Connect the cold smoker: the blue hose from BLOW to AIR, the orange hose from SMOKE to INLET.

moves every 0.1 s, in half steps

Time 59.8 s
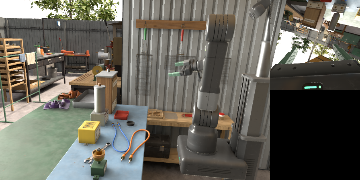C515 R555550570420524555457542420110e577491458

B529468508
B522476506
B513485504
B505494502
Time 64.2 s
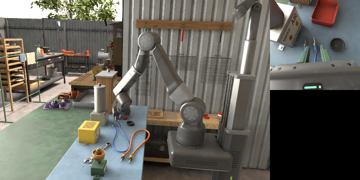C515 R475641581483578561596500527032e518507535

R502520510510490505500
R501534515515482505500
R498540511510486505500
R495538510505494502500
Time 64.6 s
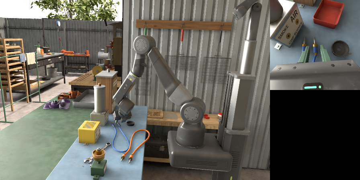C515 R475646584476573564594500535032e511513536

R498530507
R501518502
R501508497
hold
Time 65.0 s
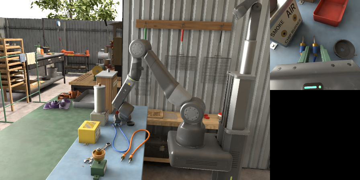C515 R474652585475572564593500536032e507518537

hold
R504498499500500500468
hold
R502498499
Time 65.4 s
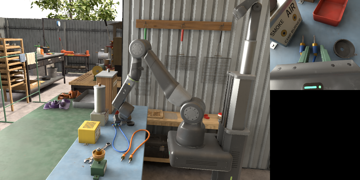C515 R475652585475572564593500536026e507518537

hold
hold
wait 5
R503498497
hold
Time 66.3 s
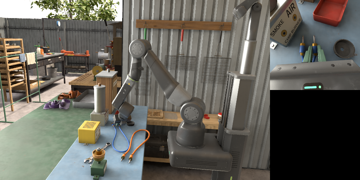C515 R475652585475572564593500536014e507518537

hold
R522474473
R544452446502504499500
R552440428503508501500
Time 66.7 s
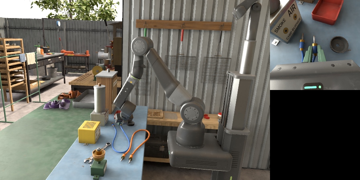C515 R479647579475572565594500535014e510512532

R546442421500510500500
R528446413497510499500
R512456410
R495474429497490499500
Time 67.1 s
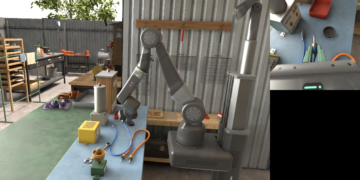C515 R485636561479572566596500530014e520502519

R485490452495474498500
R481500473495466498500
R484502480497462499500
R485502482498462501500
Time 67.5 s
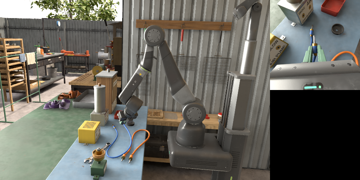C515 R482635554466574558586500551014e523500516

R485502482498462501500
R485504482497462499500
R483504483497462499500
R483506483497464499500
